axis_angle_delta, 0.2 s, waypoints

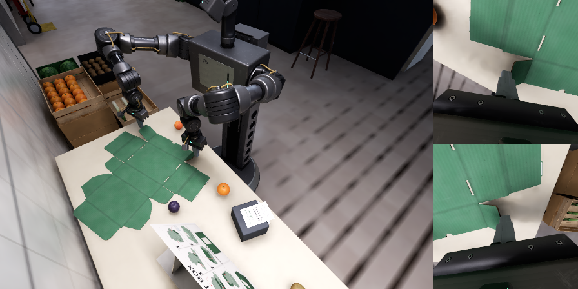R 452 -258 70, 1 -8 -100, 15 -99 8, 0. L 395 110 69, -1 7 -100, 15 -99 -7, 0. Base. Camera 849 628 921, -50 -43 -75, -66 75 1

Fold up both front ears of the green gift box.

right position: 0.3 -1.7 -1.0; rotation: 0.99 0.13 -0.01 5.8; gripper: 0.0
left position: -0.3 1.7 -0.9; rotation: -0.98 -0.20 0.00 5.6
base: 0.0 0.0 0.0
